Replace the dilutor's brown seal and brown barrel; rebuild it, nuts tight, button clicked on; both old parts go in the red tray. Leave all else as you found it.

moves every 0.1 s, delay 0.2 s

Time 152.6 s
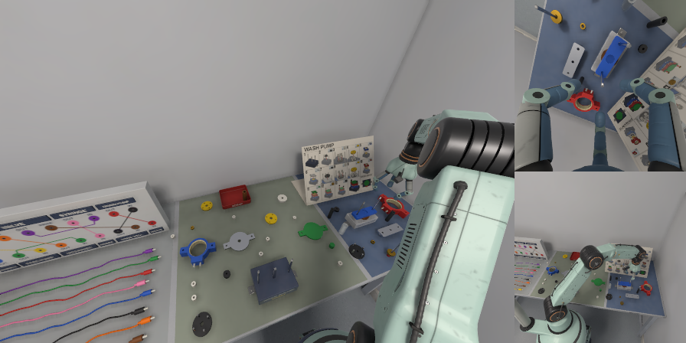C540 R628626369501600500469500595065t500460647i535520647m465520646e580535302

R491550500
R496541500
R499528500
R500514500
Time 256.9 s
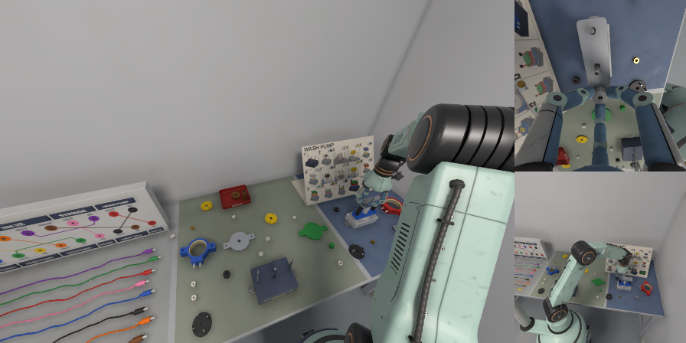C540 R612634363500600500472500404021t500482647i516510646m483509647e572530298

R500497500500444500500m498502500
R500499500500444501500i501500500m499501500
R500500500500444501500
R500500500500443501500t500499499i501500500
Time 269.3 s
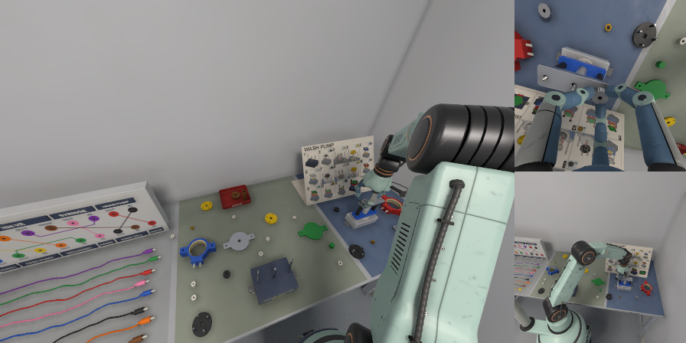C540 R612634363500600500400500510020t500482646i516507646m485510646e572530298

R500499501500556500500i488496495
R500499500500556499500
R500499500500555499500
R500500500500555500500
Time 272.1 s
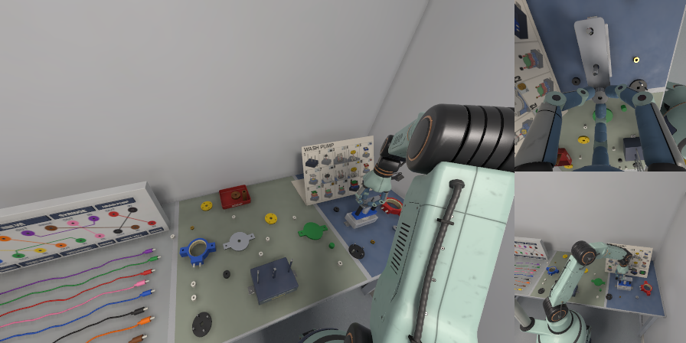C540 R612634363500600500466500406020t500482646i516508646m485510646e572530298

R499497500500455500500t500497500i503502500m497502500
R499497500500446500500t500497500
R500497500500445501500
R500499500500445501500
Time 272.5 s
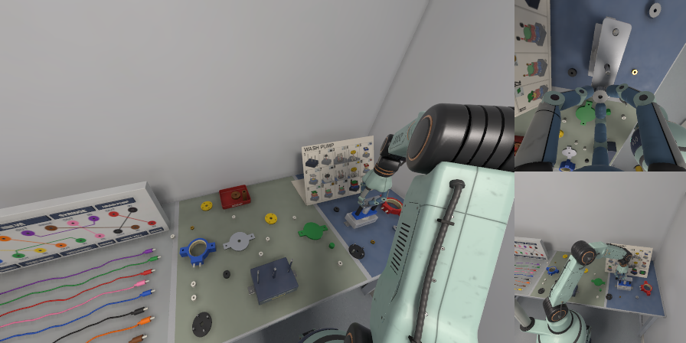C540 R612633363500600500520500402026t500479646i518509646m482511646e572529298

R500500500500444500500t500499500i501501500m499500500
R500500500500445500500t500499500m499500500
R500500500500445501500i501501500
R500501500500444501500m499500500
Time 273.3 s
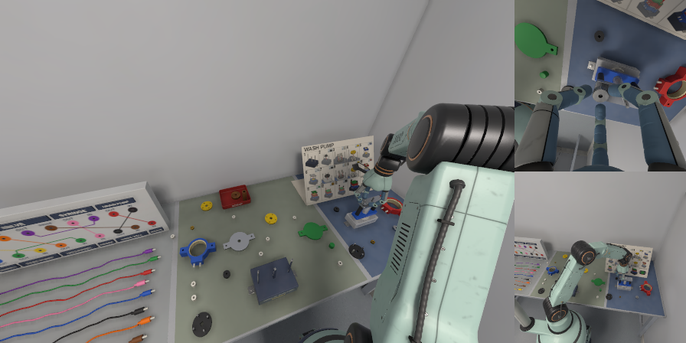C540 R612633363500600500596500529030t500478646i520511646m480512647e572529298

R500503500500448501500
R500502500500468500500
R500501500500488500500
R500500500
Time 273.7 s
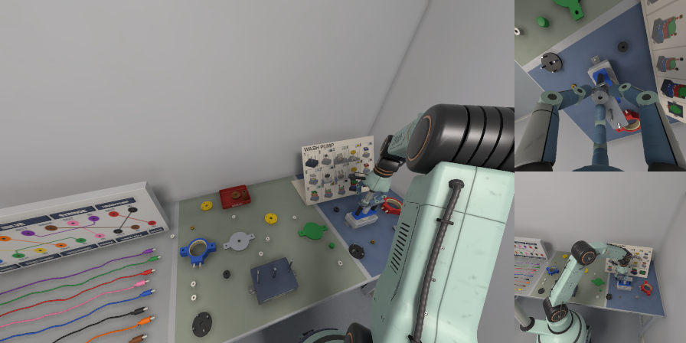C540 R612634363500600500556500583030t500478646i520512646m480512647e572530299

hold
Rt500504500i496498500m504497500
R500500500500501500500
Rt500504500i496498500m504497500
R500500500500503500500t500504500i496498500m501500500
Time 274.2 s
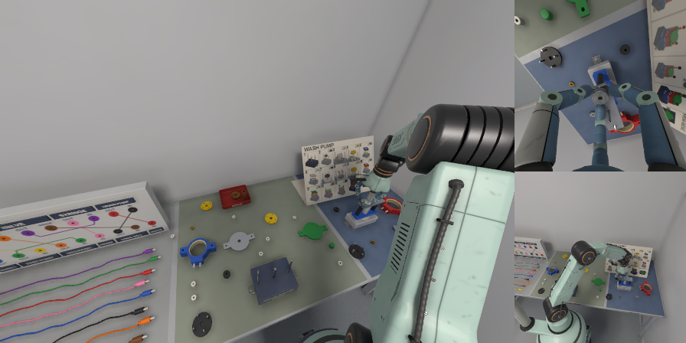C540 R612634363500600500555500584026t500479646i518511646m482511647e572530299

R500500500500509500500t500499500i499499500
R500500500500526500500t500503498i496497498m506497497
R500500500500543499500t500506497i492495496m510493495
R500500500500551499500i492497496m508494496
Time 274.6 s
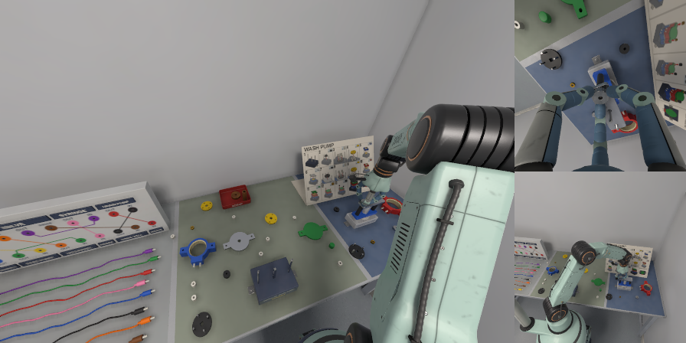C540 R612634363500600500564500577023t500481647i517509647m483510647e573530299

R500500500500554500500t500507497i491498496m508494496
R500500500500555500500t500507497i489498495m508493495
R500500500500554499500t500508497i488497495m510492495
R500500500500554499500t500509496i487496494m511491494
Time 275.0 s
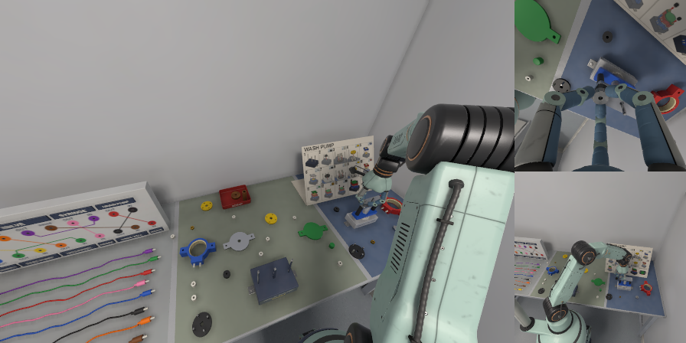C540 R612634363500600500599500512020t500482646i516508646m485510646e573530299

R500499499500553500500
R500500499500554500500
R500500499500554499500i487497494
R500499499500553499500
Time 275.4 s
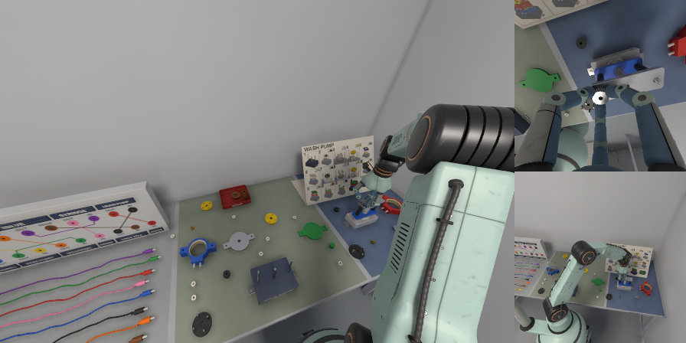C540 R612634363500600500583500444020t500482646i516508646m485509646e572530298

R500499499500554500500
R500500499500554500500
R500500499500550500500
R500499500499532500500
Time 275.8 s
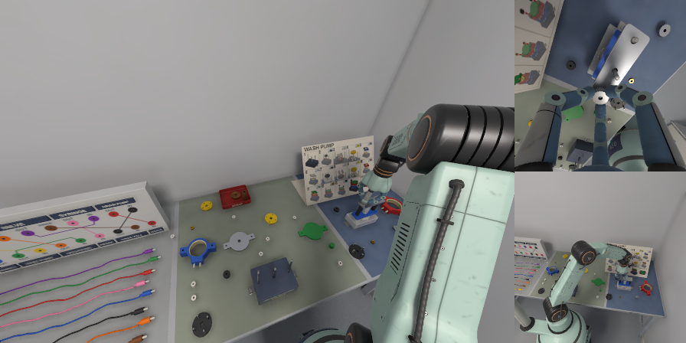C540 R612634363500600500517500402020t500482646i516508646m485509646e572530298

R499499500499512500500i486498494m510491494
Rt500507497i488499495m508491495
Rt500508497i487499495m509490495
Rt500507497i490498496m507492496
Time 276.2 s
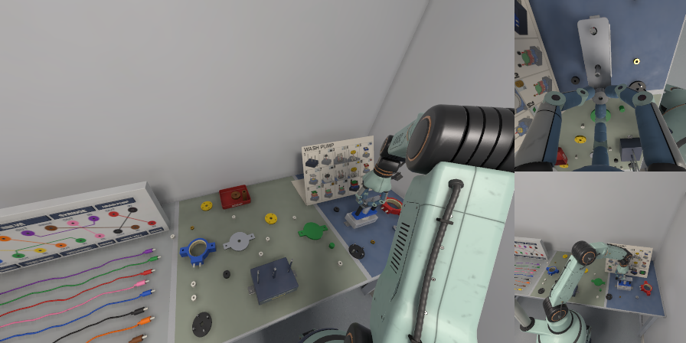C540 R612634363500600500469499405020t500482646i516508646m485509646e573530299

Rt500502499i496499499m503498499
Rt500499500i501500500m499501500
Rt500497500i503502500m497502500
R500500499t500497500m497502500
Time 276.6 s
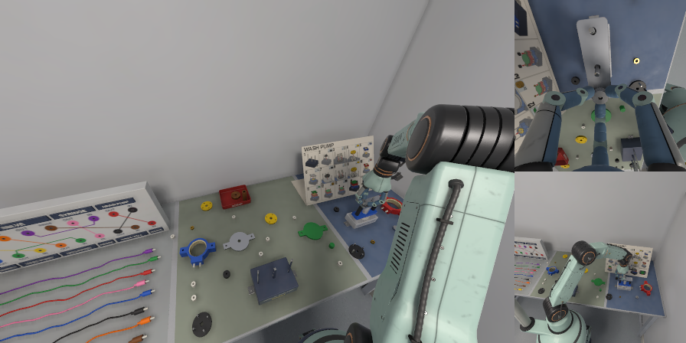C540 R612634363500600500469499405022t500481646i517508647m484510647e572530299

hold
R500500500i501501500
Rt500499500i501501500m498501500
Rt500499500i501502500
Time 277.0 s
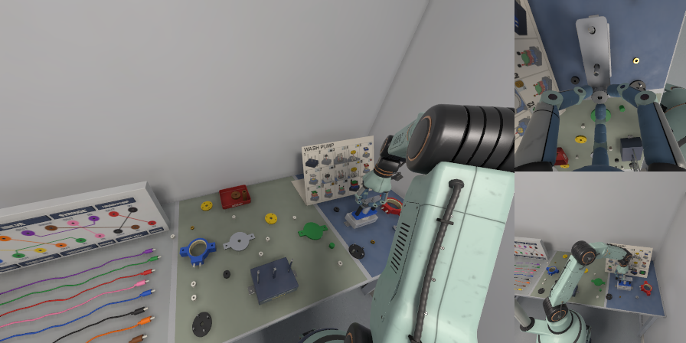C540 R612634363500600500469499405028t500478646i519510646m481511647e573530299

Ri501502500
Rt500499500
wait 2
R500487500500498500500t500496500i503502500m497501500
R502474500500493500500
R511470498501478500500
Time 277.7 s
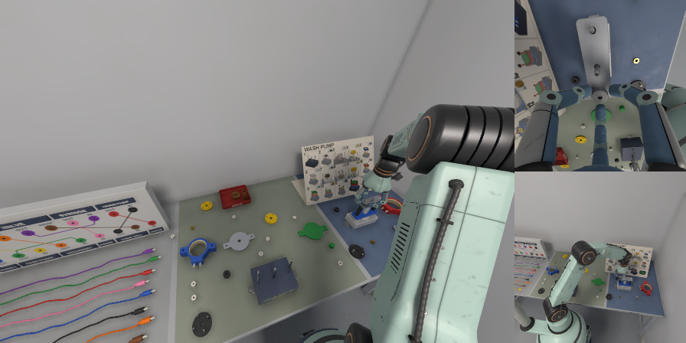C540 R612634363500600499469499405031t500477646i520512646m480512647e572529298

R521476495500462500500
R532489493500452500500
R539504492500448501500
R541514492500446501500
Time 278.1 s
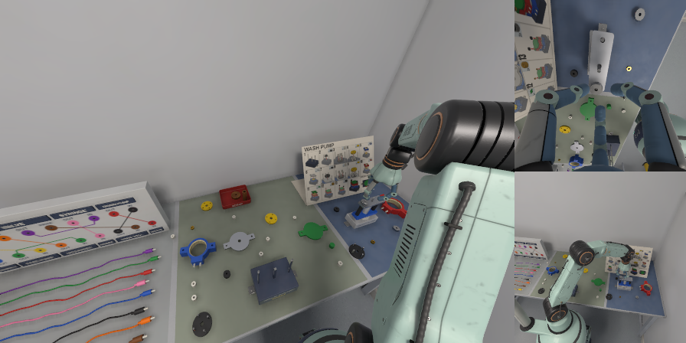C540 R618622362500600500510500401038t500473646i523513646m477513647e575528295

R539520492500445500500
R536524492501446500500
R534527492501445500500
R533530493501445500500
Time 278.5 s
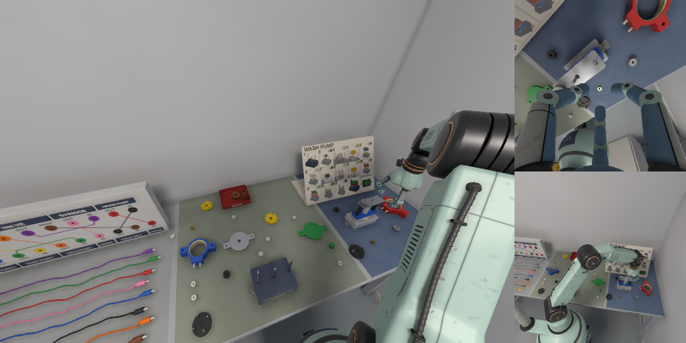C540 R635629359500600500579500438038t500473646i523513646m477513647e585534298

R530533493500446500500
R526536494500445500500
R523538495501445500500
R518539497501447500500
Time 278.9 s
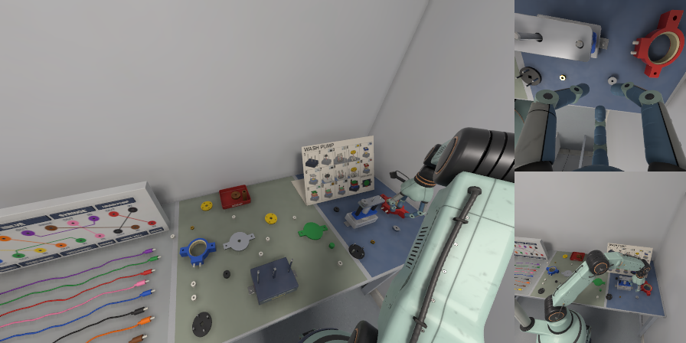C540 R649643355499600500599501515038t500473646i523513646m477513647e595544301

R513538497501451499500
R507532498501462499500
R502523499500475500500
R500511500500488500500
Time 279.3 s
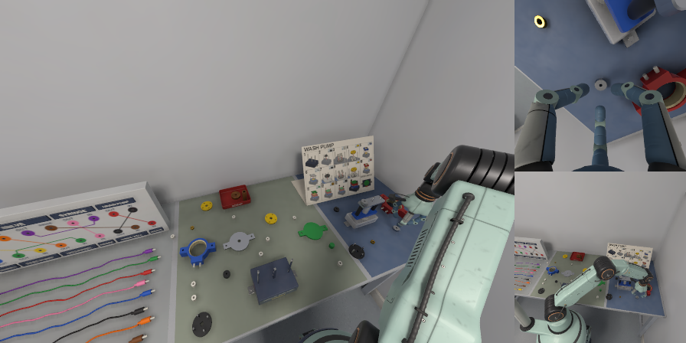C540 R656657354500600500567500574038t500473646i523513646m477513647e600551304

hold
hold
hold
R500506500t500504500i496498500m505497500
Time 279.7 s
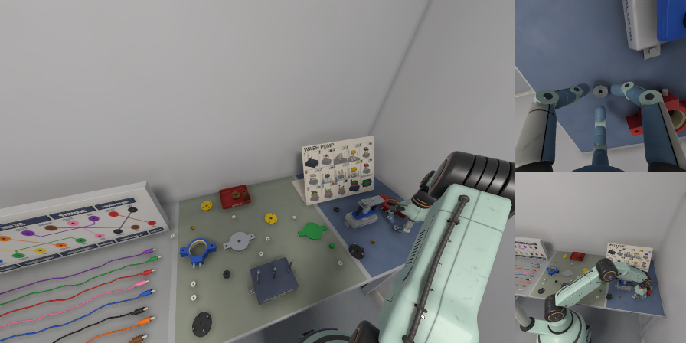C540 R656664354500600500548500588038t500473646i523513646m477513647e602554305

R500511501
R501511501t500504500i496498500
R501509501t500504500i496498500m505497500
R500505500t500504500i496498500m505497500
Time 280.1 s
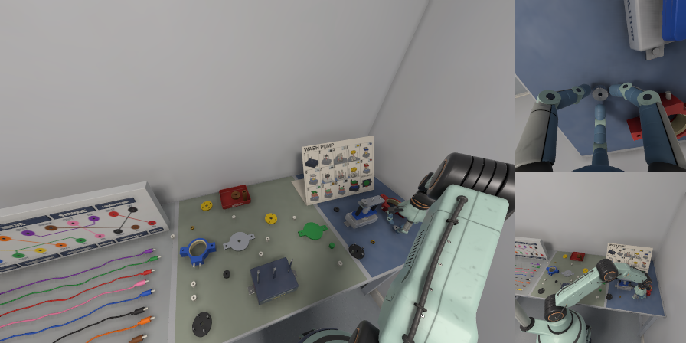C540 R656666354500600500548500587031t500476646i520512646m481511647e603556305

Rt500504500i496498500m505497500
Rt500504500i496497500m505497499
Rt500499500i496497500m500500499
Rt500503498i496498498m505497497
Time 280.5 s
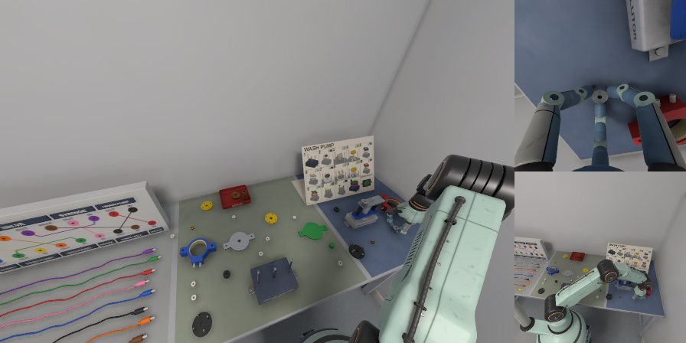C540 R657668354500600500548500587023t500480647i517510647m485509647e603557306

Rt500506497i493496496m509495495
Rt500507497
hold
Rm507495497
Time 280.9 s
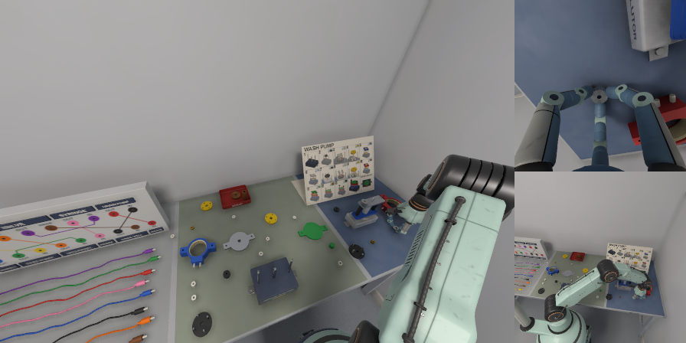C540 R657668354500600500549500587020t500480646i515509646m486508646e603557306

hold
R500499500500498500500
R500491500500491500500
R499481500500482500500
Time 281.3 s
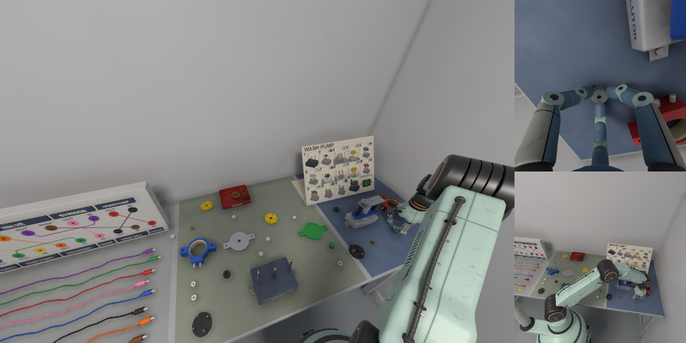C540 R657668354500600500548500588020t500480646i515509646m486508647e603557306

R498473501500469500500
R496469503500458500500
R493468505500452500500
R491470506500452500500t500507497i492495496m509494495
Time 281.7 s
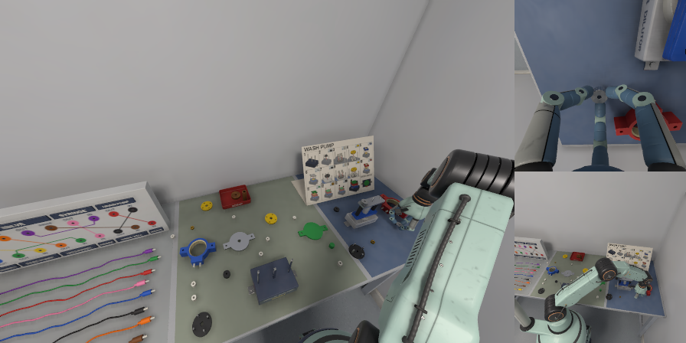C540 R656657355500600500505500600020t500480646i515509646m486508647e600551304

R490471507500452500500t500508497i491494495m510493495
R488471508499451500500t500509497
R485471510499450500500
R483474512500451501500
